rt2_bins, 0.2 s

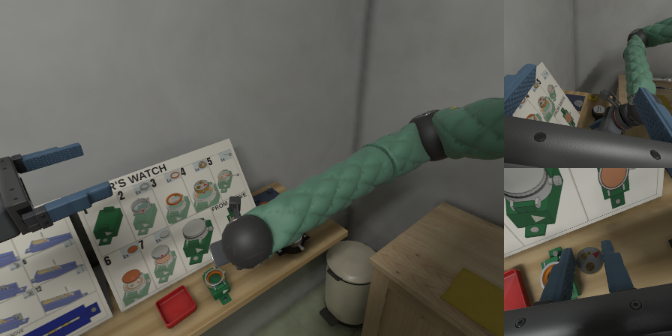R 628 92 92, 67 -1 -74, -1 -100 0, 30. L 579 290 412, 33 -94 -7, -93 -31 -20, 110. Camera 162 190 588, 81 -30 -51, -41 -91 -11

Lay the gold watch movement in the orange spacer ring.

0 120 148 122 128 128 98 196 128 128 128 128 128 128 0
